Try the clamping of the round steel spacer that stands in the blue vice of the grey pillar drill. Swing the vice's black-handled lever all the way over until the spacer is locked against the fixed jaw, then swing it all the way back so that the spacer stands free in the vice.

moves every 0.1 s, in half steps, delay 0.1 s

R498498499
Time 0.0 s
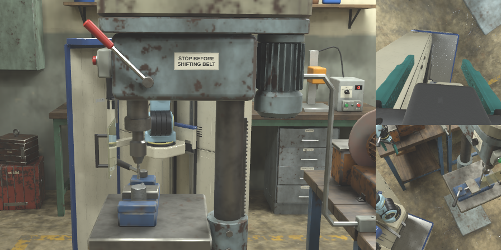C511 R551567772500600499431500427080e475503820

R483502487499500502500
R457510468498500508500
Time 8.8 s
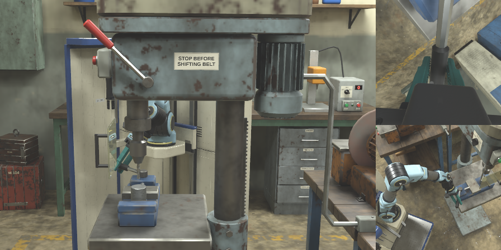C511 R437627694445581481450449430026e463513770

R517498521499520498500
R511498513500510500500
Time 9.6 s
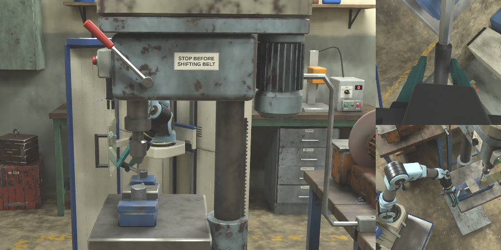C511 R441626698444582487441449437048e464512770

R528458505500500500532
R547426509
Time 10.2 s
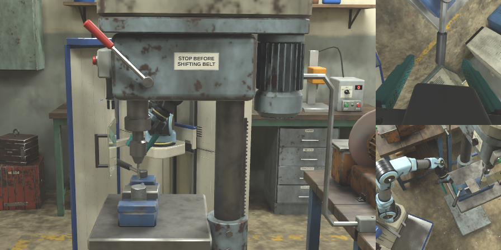C511 R456603701444582487441449437080e469507784

R533448509
R512482503
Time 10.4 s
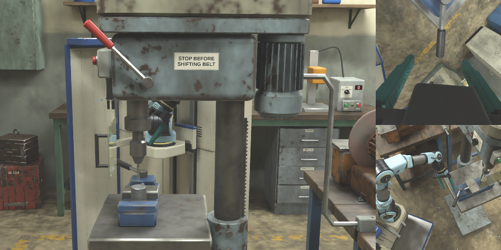C511 R460597702444582487441449437080e470506787

hold
R498500499
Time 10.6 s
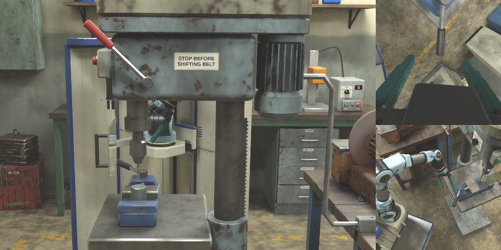C511 R461597702444582487441449437080e470506787

hold
hold
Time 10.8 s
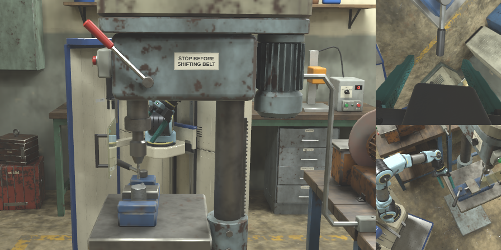C511 R460597702444582487441449437080e470506787

hold
R498498499
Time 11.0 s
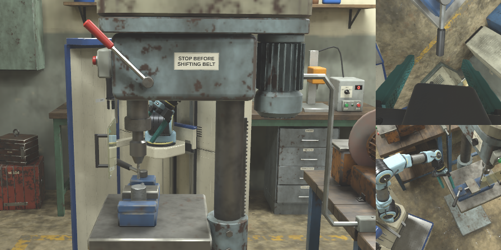C511 R460597702444582487441449437080e470506787

hold
hold
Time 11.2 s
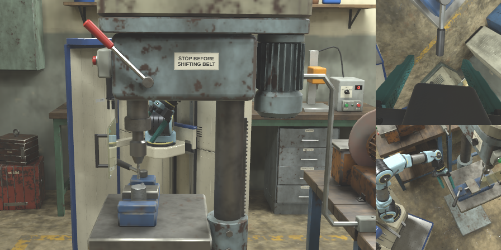C511 R460597702444582487441449437080e470506787

hold
hold
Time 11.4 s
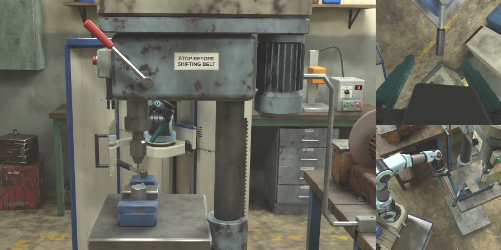C511 R460597702444582487441449437080e470506787

done
